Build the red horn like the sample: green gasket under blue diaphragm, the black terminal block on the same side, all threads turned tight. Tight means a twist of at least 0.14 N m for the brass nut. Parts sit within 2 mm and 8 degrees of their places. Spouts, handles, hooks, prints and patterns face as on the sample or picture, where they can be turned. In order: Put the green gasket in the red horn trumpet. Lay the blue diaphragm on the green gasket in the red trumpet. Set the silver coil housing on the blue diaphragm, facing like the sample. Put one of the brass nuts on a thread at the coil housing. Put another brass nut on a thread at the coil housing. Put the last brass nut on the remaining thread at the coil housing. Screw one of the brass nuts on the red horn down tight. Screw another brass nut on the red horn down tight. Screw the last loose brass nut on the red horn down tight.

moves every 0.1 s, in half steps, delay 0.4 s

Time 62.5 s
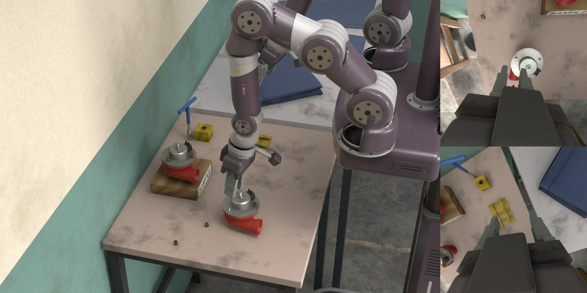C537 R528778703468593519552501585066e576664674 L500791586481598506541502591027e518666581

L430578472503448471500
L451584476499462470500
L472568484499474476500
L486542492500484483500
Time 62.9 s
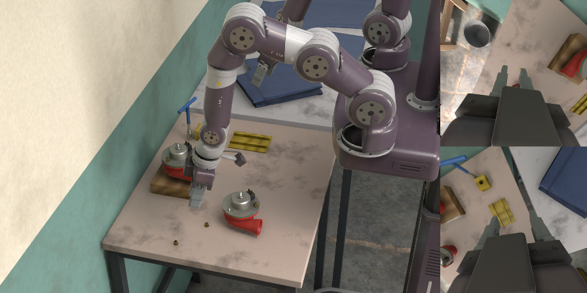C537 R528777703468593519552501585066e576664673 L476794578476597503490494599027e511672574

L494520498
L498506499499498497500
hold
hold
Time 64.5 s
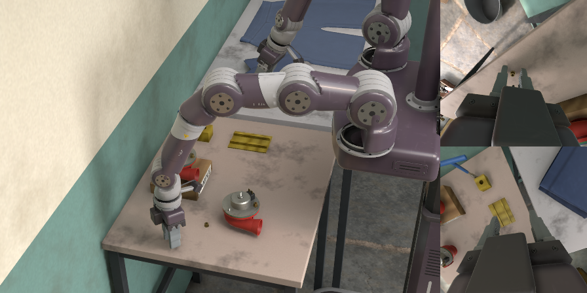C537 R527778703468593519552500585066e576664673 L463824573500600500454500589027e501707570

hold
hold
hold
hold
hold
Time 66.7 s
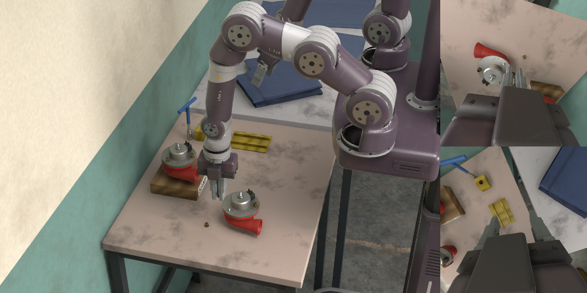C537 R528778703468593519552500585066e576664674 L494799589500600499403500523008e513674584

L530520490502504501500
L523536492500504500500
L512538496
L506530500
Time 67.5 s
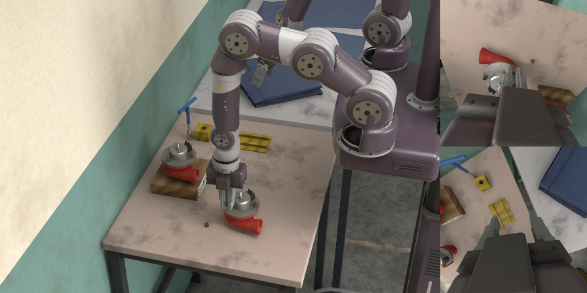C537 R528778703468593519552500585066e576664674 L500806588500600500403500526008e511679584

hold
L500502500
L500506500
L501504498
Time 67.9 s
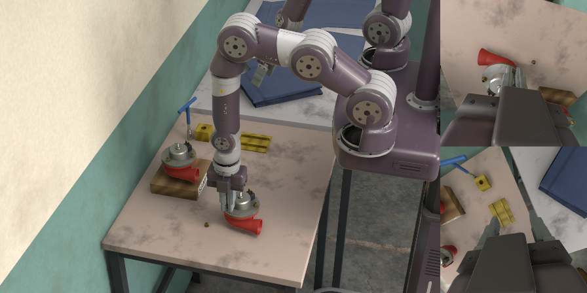C537 R528778703468593519552501585066e576664674 L500807588500600500403500526008e511681585

hold
hold
L503500499
L502498501
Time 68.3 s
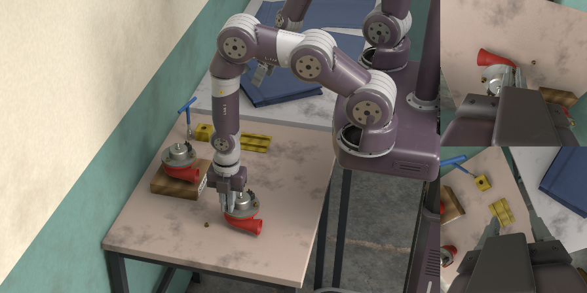C537 R528778703468593519552501585066e576664674 L500808588500600500403500526008e511681585

L499500502
hold
L498500499
L500500496
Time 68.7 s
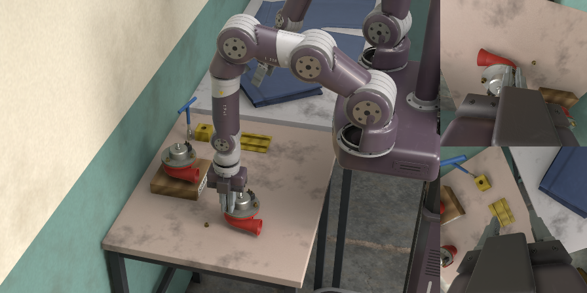C537 R528778703468593519552501585066e576664674 L500808588500600500403500526008e510682585

L502500494
hold
hold
hold
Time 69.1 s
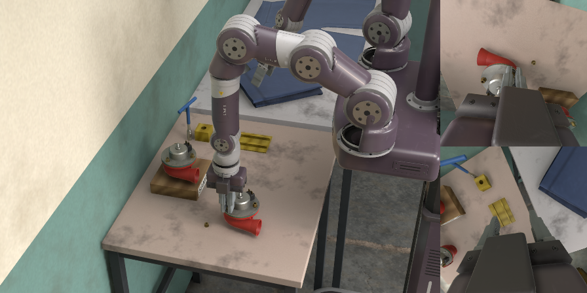C537 R528778703468593519552501585066e576664674 L500809588500600500403500526008e510682585

L501502496500520500500
L499504497500542500500
L498504499500562500500
L497504501501576498500e503508499
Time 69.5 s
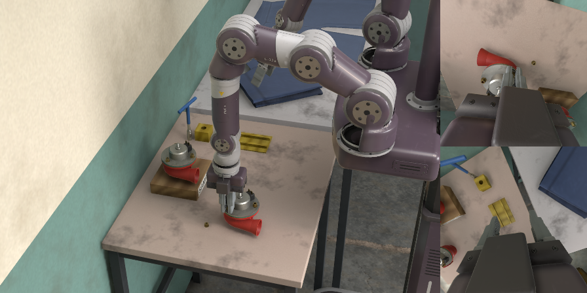C537 R528778703468593519552501585066e576664674 L500809588500600500403500525008e510682585

L497506501501590498500
L497504503501600498500
L499504504501596498500
L501504503501582498500
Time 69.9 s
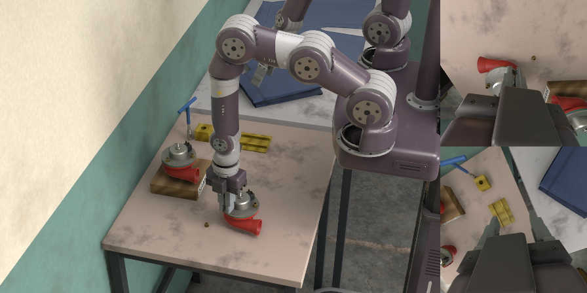C537 R528778703468593519552501585066e576664674 L499809588499600500416499555008e510682585

L502504501501550498500
Le510510497
Le510510496
Le510510496
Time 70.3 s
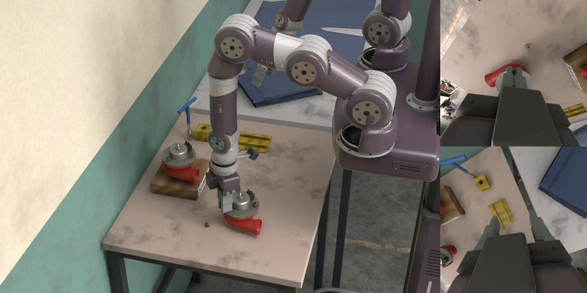C537 R528778703468593519552501585066e576664673 L498809589499600500468500595008e509682586

hold
hold
L503498497
L503494497
L503492499
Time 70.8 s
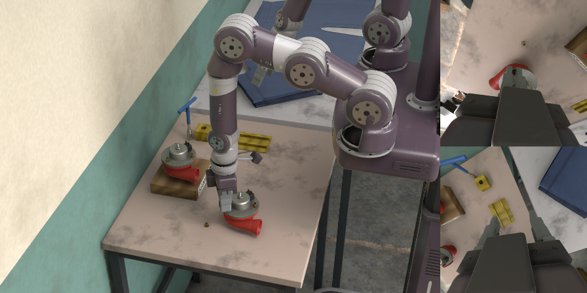C537 R528778703468593519552501585066e576664673 L498809589499600500482500598008e509682586

hold
R503498499 L507496499
hold
hold
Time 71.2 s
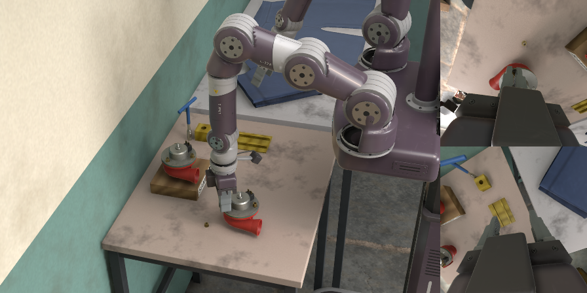C537 R527778703468593519552500585066e576664674 L498808589500600500482500598008e509682586

hold
L505498498501500498510
L505500498501500498507
L504502500
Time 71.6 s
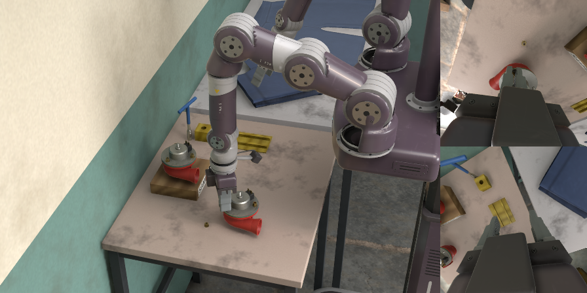C537 R528777703468593519552501585066e576663673 L498808589500600500482500598008e509682586

hold
hold
L501498498
hold
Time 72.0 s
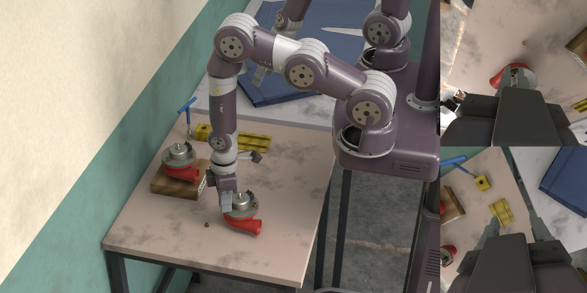C537 R528777703468593519552501585066e576663673 L499808589500600500482500598015e509682586

hold
hold
R490500487502496501461 L503484499
R476500473501490503500 L501466498501502503500
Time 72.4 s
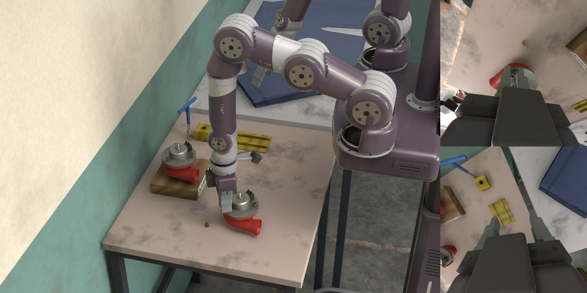C537 R527778703468593519552501585066e576664674 L498809589500600500482500598015e509682586

R456502450499484502500 L496440488502504505500
R437504431497478501500 L489420474502506512500
R423506417497474501500 L478414448503512525500
R419506411496472499500 L468422429503518536500
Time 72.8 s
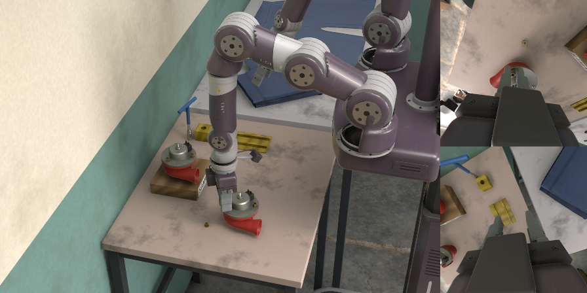C537 R526778701467592519550500586036e575664673 L498806589500600500482500598015e509681586

R435502426498476495500 L471442432498516532500
R454500447497484492500 L481462451495512522500
R464502460496488494500 L486470466496508516500
R466502462496488494500 L489472470496506516500
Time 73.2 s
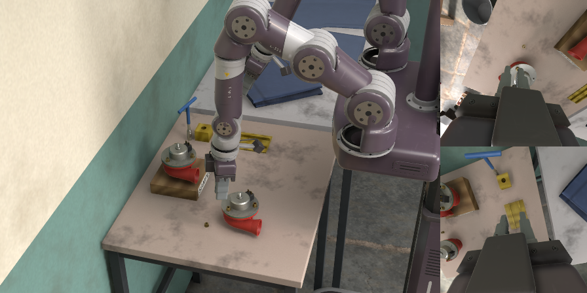C537 R512779687464593513536501593027e567665670 L495791582487599503489496599015e515667580

R467500463499488493500 L490472470496506516500
R473498470499490493500 L493482480
R479500477499492493500 L496490488498502506500
R481498482500494494500 L499494493499502504500
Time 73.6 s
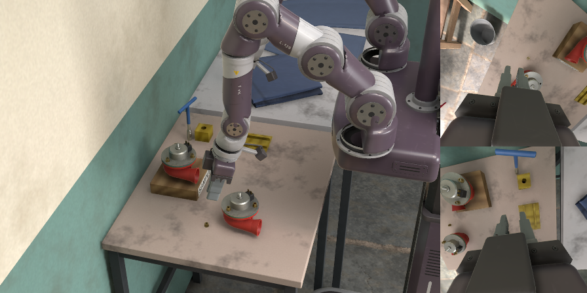C537 R503780676468595507525501597027e553663667 L490783572472596503498497600015e519659570

R485498483501494492500 L500494496499502504500
R483498482502494494500 L500492496
R484500481500494494500 L500492494499500502500
R487500480499494493500 L500494494499502504500
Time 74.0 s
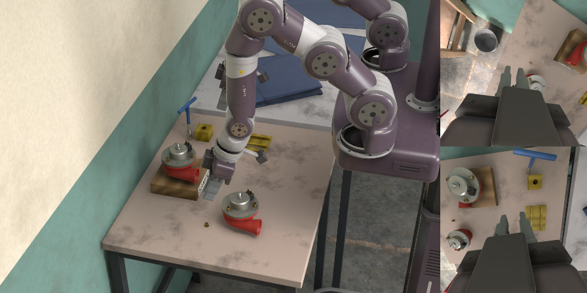C537 R498781670473596503518502598027e544662665 L489780568466594502501499600015e521657567

R486500481499494493500 L500494496
R486500481500494494500 L500494496499502504500
R477502471500490489500 L500494496
R457504450498484478500
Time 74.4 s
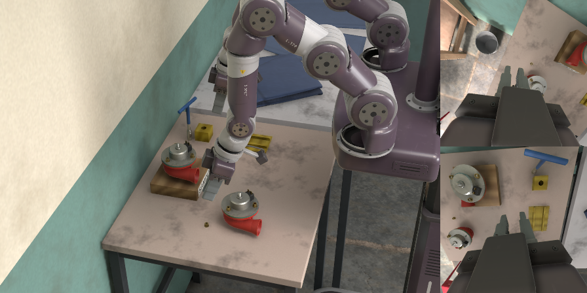C537 R494781667478598503514501599027e542664662 L488778567464593501502499600015e522656566

R451504439498480473500
R462502450498484478500
R479500472499490487500
R492498488500496494500
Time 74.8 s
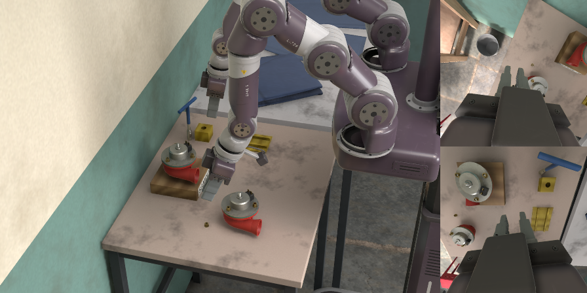C537 R489782661485599501508500600027e539667659 L488778566462593501503500600015e522656565

hold
hold
hold
hold
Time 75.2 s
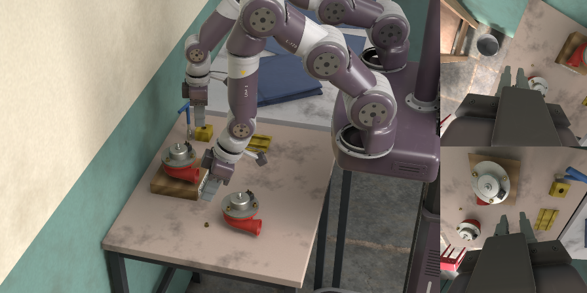C537 R482783652500600500498500600027e534677654 L487778566462593501503500600015e522656565

hold
R503500503 L501498503
hold
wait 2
B499501503
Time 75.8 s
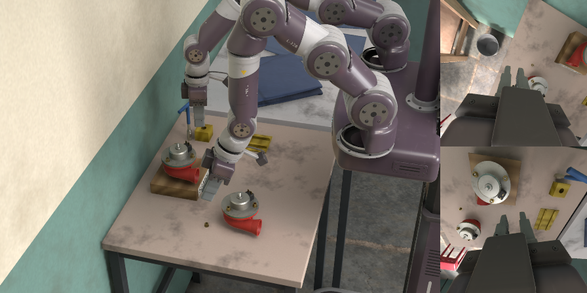C537 R482783652500600500498500600027e533678653 L488778566462593501503500600015e522656565

R502498501 B494506515
B487513533
B480520550
B475524561
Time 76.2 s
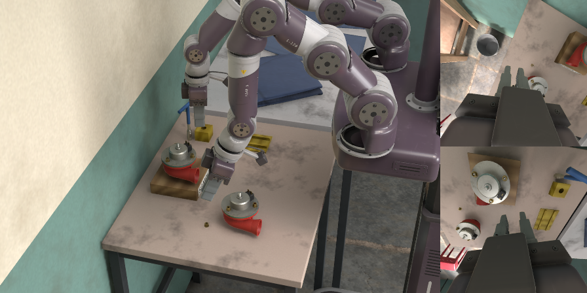C537 R482783653500600500498500600027e533678653 L488778566462593501503500600015e522656565

B473525566
B473525565
B477522557
B482517543
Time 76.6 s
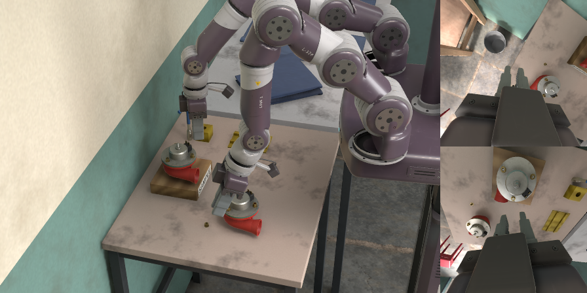C537 R481783632500600500487500599027e533678641 L496778547463593497492500600015e529655552

B490509525
hold
hold
hold
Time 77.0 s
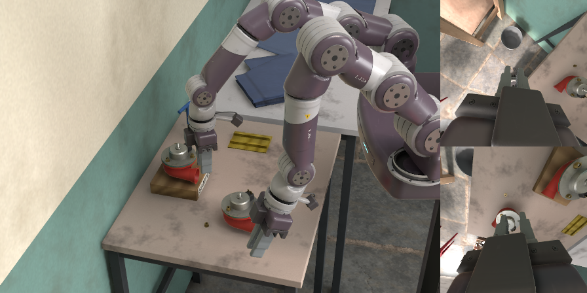C537 R487782596500600501470499595027e535678614 L517778514463593491475500597015e548656526

hold
hold
hold
L504498501
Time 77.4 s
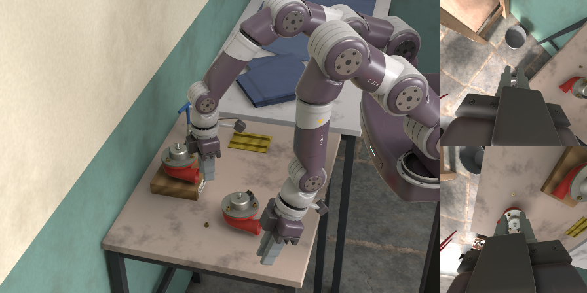C537 R488783592500600500468500595027e537678608 L520778511464593489472500596015e553656521

hold
hold
hold
R504512501
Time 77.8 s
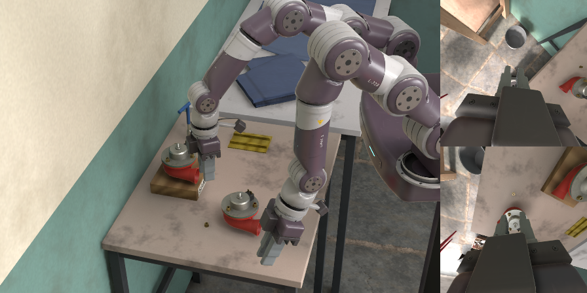C537 R488783591500600500468500595027e537678608 L520778511464593490472500596015e553656521

R504532501
R502564501
R500590500
R502604501
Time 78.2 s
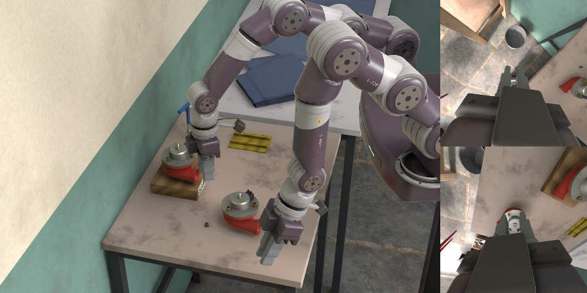C537 R488783592500600500468500595027e537678608 L520778511464593490472500596015e553656521

R502602501
R502578501
R504548501
R502522501
